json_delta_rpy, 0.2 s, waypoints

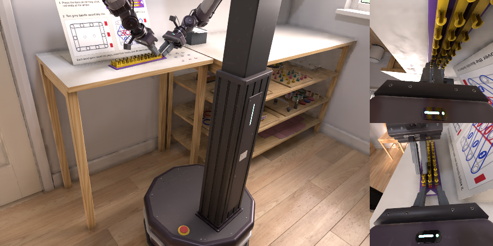R 431 -121 820, 0 82 -57, 100 0 1, 27. L 409 -63 839, 0 -67 -74, 100 -1 0, 7. Base. Camera -565 760 1216, 58 -63 -51, -71 -70 7

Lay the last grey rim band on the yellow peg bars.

{"right": {"position": {"x": -3.7, "y": -1.1, "z": -11.7}, "rotation": {"roll": -1.7, "pitch": 0.4, "yaw": -0.1}}, "left": {"position": {"x": -1.2, "y": 0.2, "z": 4.4}, "rotation": {"roll": 0.0, "pitch": 0.1, "yaw": 0.0}, "grip": 0.13}, "base": {"forward": 0.1, "left": 0.0, "turn_left": 0.0}}
